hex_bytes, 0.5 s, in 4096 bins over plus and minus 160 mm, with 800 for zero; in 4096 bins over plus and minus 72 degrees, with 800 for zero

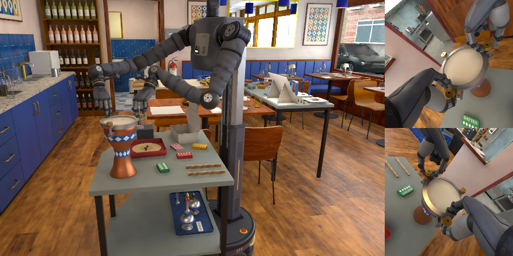R -427 370 1431, 0 100 0, 49 0 -87, 20, tips 15 29 124, 24 64 125, 6 64 125, -10 43 57, -22 42 52. L -252 367 1398, -1 100 0, 52 0 85, 23, tips 15 -28 125, 24 -66 126, 6 -67 126, -10 -40 66, -21 -39 59. Base. Camera 666, 0 30 95, 100 0 0

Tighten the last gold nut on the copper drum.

800800800800800800F0D8007DE80C7FB8118018008108058008008008008008007FD7F4807801807E0BF1D80C7537D17F18687E580185E7D38017FC7BD80A7ED7D1800800800
